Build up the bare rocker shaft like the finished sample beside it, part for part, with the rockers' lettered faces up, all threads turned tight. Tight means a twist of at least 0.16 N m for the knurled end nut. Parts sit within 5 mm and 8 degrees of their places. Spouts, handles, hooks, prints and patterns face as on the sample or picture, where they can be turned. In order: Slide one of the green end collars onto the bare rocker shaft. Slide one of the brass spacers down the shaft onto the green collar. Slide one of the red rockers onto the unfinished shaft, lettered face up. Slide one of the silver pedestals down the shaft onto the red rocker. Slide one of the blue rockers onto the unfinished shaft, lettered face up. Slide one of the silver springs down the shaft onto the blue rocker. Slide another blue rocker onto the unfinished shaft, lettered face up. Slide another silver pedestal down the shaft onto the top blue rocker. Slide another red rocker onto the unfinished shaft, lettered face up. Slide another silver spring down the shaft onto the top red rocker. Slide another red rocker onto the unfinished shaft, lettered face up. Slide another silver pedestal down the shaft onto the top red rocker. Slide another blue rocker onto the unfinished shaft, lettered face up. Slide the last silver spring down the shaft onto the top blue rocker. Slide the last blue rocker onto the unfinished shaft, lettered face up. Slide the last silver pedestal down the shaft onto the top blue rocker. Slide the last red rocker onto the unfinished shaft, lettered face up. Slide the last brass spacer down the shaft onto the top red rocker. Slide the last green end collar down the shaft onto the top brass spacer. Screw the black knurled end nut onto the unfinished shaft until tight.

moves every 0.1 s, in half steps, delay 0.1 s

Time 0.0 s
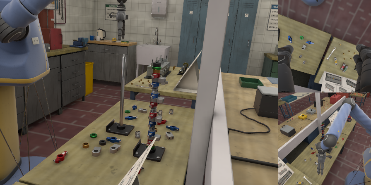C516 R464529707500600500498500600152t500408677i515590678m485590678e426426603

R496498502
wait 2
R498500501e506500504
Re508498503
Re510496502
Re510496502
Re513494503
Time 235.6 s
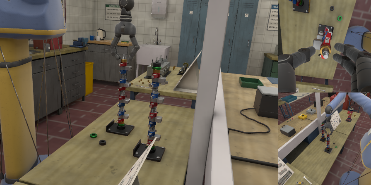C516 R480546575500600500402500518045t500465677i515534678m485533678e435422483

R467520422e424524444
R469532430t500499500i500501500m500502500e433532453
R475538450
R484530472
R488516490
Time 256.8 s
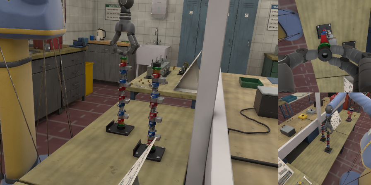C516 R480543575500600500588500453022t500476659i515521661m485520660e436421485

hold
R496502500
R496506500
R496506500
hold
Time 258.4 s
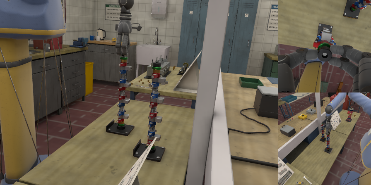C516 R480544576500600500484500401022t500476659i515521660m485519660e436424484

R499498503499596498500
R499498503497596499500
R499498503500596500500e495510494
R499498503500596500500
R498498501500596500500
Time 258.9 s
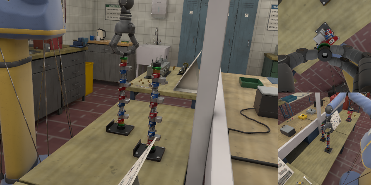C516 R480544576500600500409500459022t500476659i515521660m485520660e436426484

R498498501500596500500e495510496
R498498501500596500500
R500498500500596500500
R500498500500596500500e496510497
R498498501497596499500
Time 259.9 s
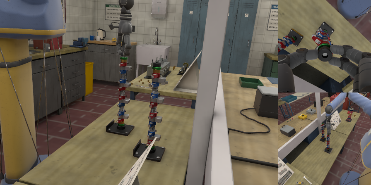C516 R480544575500600500477500597022t500476659i515521660m485520660e435429483

R498498501500596500500e495508496
R498498501498596501500
R496498502498596501500
R496500502499596498500e495512496
R496498500499596498500
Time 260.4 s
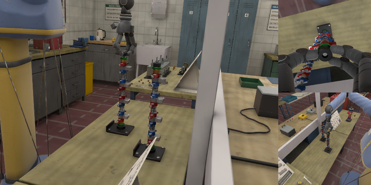C516 R480544575500600500561500579022t500476659i515521661m485520660e435431482

R496498500500596500500e493506495
R496498502500596500500
R496498502500596500500e496508497
R496498502500578500500t500504498i500495497m500498499
R496498502500542500500
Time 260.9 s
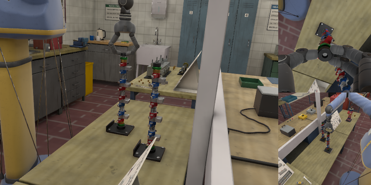C516 R480544575500600500600500503022t500476659i515521661m485520660e435432482

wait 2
Rt500503499i500496498
Rt500501499i500498499m500499500
Rt500499500i500501500m500501500
Rt500498500i500502500m500502500
Rt500497500i500504500m500504500
R498498501t500497500
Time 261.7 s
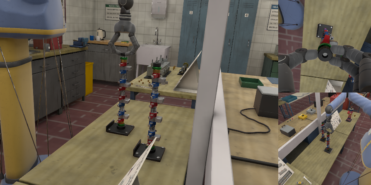C516 R480544575500600500599500484025t500474659i515523660m485521660e435433482

hold
Rm500502500
R497498504500494500500t500501500i500501500m500502500
R497496504500464500500
R499494503500428500500e495494498
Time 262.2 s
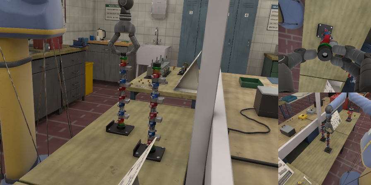C516 R480544575500600500599500489031t500472659i515525660m485525660e435433481

R499494503500410500500
R497496504500404500500
R499496503500404500500e496496497
R498498501500404500500
R499496503500404500500e496492497
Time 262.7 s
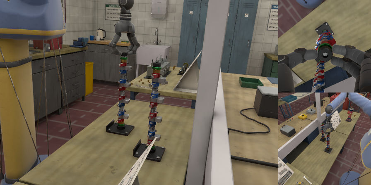C516 R480544575500600500575500566030t500473659i515526660m485526660e435431482

R497498504500404500500
R499498503500404500500
R499498503500406500500e496496497
R499496503500404500500
R497496504499404498500
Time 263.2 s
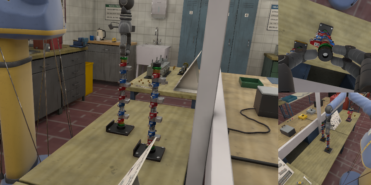C516 R480544575500600500496500600030t500473659i515526660m485526660e435430482

R497498504500404500500e499498498
R497498504500404500500
R499496503500404500500
R497498504500404500500e497498499
R497496504500404500500
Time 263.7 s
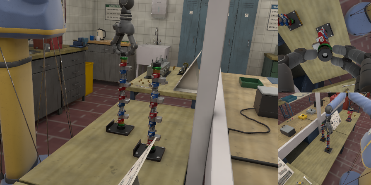C516 R480544575500600500420500560030t500473659i515526660m485526660e436429483

R497496504500404500500e497494499
R497498504500404500500
R497498504502404499500
R496498502502404499500e490496494
R496496502500404500500
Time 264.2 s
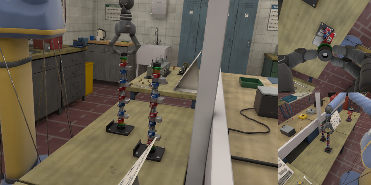C516 R480544576500600500403500476030t500473659i515526660m485526660e436427483

R496496502500404500500
R497496504500406500500e496498497
R496498502500406500500
R496498502500404500500e497496499
R496498502500404500500
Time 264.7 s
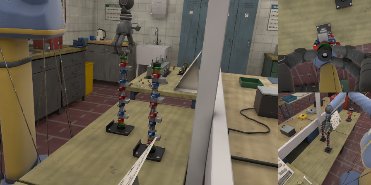C516 R480544575500600500456500410030t500473659i515526660m485526660e436425484

R496496502500404500500t500500499e495498496
R496496502502404499500e492494497
R497496504502404499500
R496496502500404500500
R496498502500404500500t500501500e495496496
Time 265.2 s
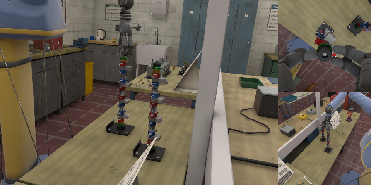C516 R480544575500600500542500409031t500472658i515526660m485526660e436423484

R496498502500406500500
R499496503500418500500t500507500i500493500m500493500
R499498503500454500500t500501500i500498500m500498500
R498498501t500504498i500497498m500497498
Rt500508495i500495496m500495496
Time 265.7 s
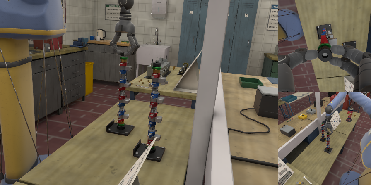C516 R480544575500600500588500453025t500474659i515522661m485522660e436422485

Rt500514493i500490495m500491495
Ri500491496
R499496503500514500500t500514494i500490496m500491497
R499496503500552500500e495502496
R499496503500584500500
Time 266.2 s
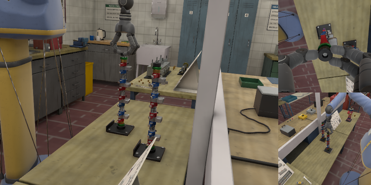C516 R479544575500600500586500450023t500476658i515522659m485521658e436422485

R499496503500596500500t500514493
R499496503500598500500e494508492
R498498501500598500500
R498498501500598500500
R500498500500598500500e494512492
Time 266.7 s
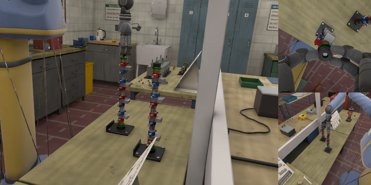C516 R480544576500600500514500401022t500476658i515522659m485521659e436423485

R500498500500600500500
R500498500500598500500
R500498500500598500500e494512492
R498498501499598498500
R498498501499598498500e494508492
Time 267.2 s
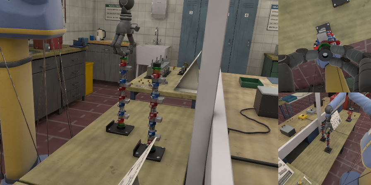C516 R480544576499600500432499426022t500476658i515522659m485521659e436425484

R497498499501600497500
R497496499501600497500e487510488
R497496499500598500500
R497498499500598500500e495510496
R497498499499598498500
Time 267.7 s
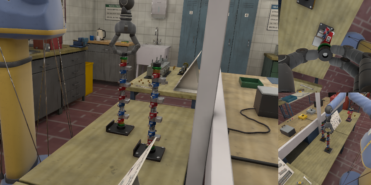C516 R480544576500600500400500497022t500476658i515522660m485521659e436427484

R496498500499598498500e492508493
R496498500499598498500
R496498500499600498500
R496498500499598498500e495512496
R496498502500598500500
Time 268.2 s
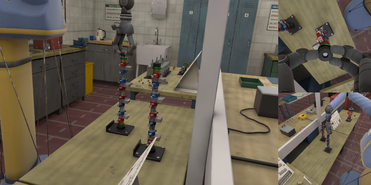C516 R480544575500600500442500582022t500476658i515522660m485521659e435429483

R496498502498598501500e499506498
R496498502497600499500
R496498502497596499500e495504496
R496498502499596498500
R496498502498596501500
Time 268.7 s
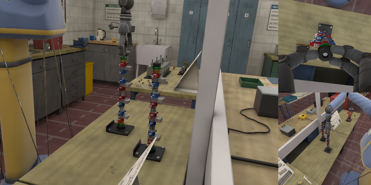C516 R480544575500600501527499596022t500476658i515522660m485521659e435430482

R496498502498596501500i500489495m500490495e498506496
R497498504498596501500
R497498504498596501500
R497498504498596501500e501508497
R497498504500596500500
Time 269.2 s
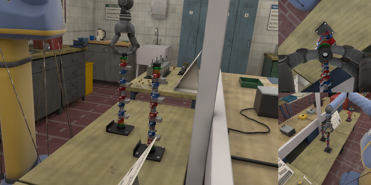C516 R480544575500600500592500540022t500476658i515522660m485521659e435432482

R497498504500596500500
R499496503498568501500e499504498
R499496503498530501500
hold
hold
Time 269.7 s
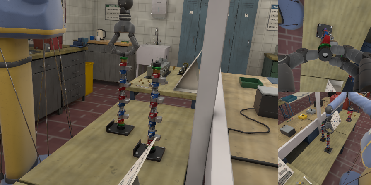C516 R479545575501600500599499483022t500476658i515522660m485521659e435433482

Rt500512494i500490496m500491496
Rt500506497i500496498m500496498
Rt500499500i500501500m500501500
Rt500498500i500502500m500502500
Rt500497500i500503500m500503500
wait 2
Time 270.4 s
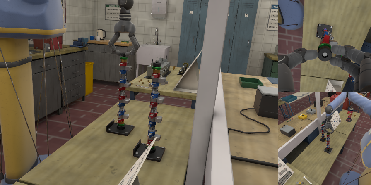C516 R480544575500600500599500484028t500473659i515524660m485523659e435433482

R496498502
R496498502500498500500
R496498502500472500500
R499498503500434500500m500501500
R499498503500410500500e494494496
R498496501500406500500t500501500m500501501
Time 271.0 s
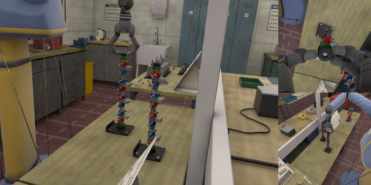C516 R480545575500600500600500507030t500472658i515525660m485524659e435433482

R496496502500404500500m500501501
R497496504500404500500e495496496
R499498503500404500500
R499496503500404500500
R497498504500404500500e497498499
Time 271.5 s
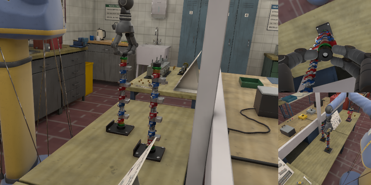C516 R480544575500600500565500576029t500473658i515525660m485525660e435431482

R499498503500404500500i500501500
R499496503500404500500
R497496504500404500500e497496499
R497496504500404500500
R499498503500404500500
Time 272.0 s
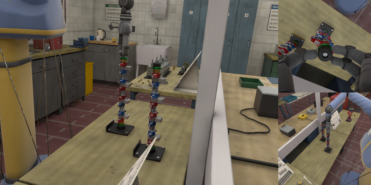C516 R480544575500600500482500598030t500473658i515526660m485525660e435430482

R499498503500404500500e497496499
R497496504499404498500
R497496504499404498500
R497498504500404500500e496496497
R497498504500404500500
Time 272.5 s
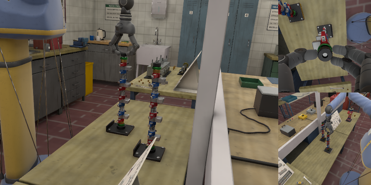C516 R480544575500600500413500549030t500473659i515526660m485525660e436428483

R497496504500404500500
R496498502500404500500e497498499
R496498502500404500500
R497496504500406500500
R497496504500406500500e497496499
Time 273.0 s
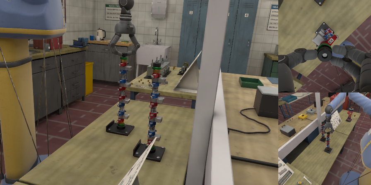C516 R480545575500600500407500463030t500473659i515526660m485525660e436426484

R496496502500404500500
R496496502500404500500e493492495
R496498502500404500500
R496498502500404500500
R496498502500404500500e495500496
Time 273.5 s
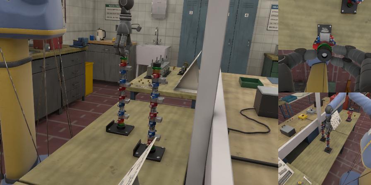C516 R480545575500600500478500402030t500473659i515526660m485525660e436424484

R496496502500406500500
R497496504500404500500e495494496
R496498502500404500500
R498498501500404500500e494494496
R498498501500414500500i500495500m500495500
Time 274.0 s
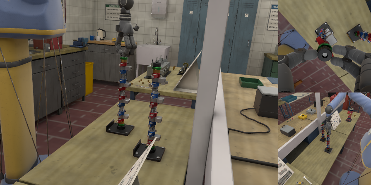C516 R480545575500600500562500421030t500473659i515526660m485525660e436423485

R497496504500446500500i500488500m500488500
Rm500489500
Rt500505499i500500499m500499499
Rt500511496i500497496m500497496
R495498503t500516493i500493494m500493494
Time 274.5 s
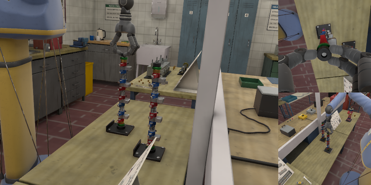C516 R480544575500600500588500453023t500473659i515519661m485518661e436422485

R496496502500510500500m500491494
R499496503500542500500t500514493i500488494m500488494
R499496503500576500500e494504492
R499496503500594500500
R499496503500598500500t500514493
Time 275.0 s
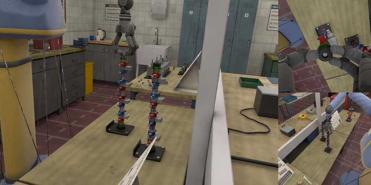C516 R479545575500600500577500436021t500477658i515521660m485520660e436422485

R499496503500596500500e493508490
R498496501500596500500
R498496501500596500500
R498496501500596500500e494510492
R498496501502598499500
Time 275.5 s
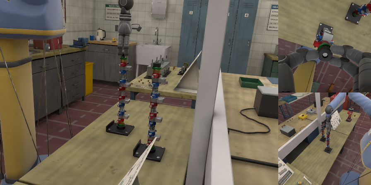C516 R480545576500600499490499400021t500477658i515521660m485520660e436424484

R498496501502598499500e492508493
R498496501500596500500
R498496501500596500500
R498496501500596500500e490508489
R498496501499596498500
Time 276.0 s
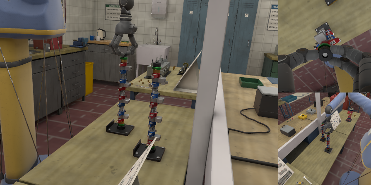C516 R480545576500600500417500445021t500477658i515521660m485520660e436426484

R497496499499596498500
R497496499499596498500e494510492
R497496499500596500500
R498496501500596500500
R497496499499598498500e491510491
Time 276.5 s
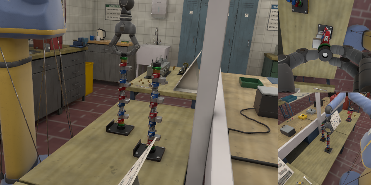C516 R480545576499600500404499529021t500477658i515521660m485520660e436428484

R496496500499596498500
R496496500499596498500e493506495
R496496500499596498500
R496496502499596498500
R496496502500596500500e496510497
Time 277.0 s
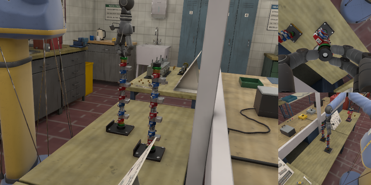C516 R480545575500600500463500593021t500477658i515521660m485520660e435429482

R496496502498598501500
R496496502497596499500e500506500
R496496502497596499500
R496496502500596500500e494504496
R496496502500596500500
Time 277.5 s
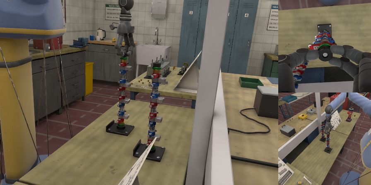C516 R480545575500600500548500588021t500477658i515521660m485520660e435431482

R496496502498596501500
R497496504498596501500e499504498
R497496504498596501500
R497496504498596501500
R499496503498574501500
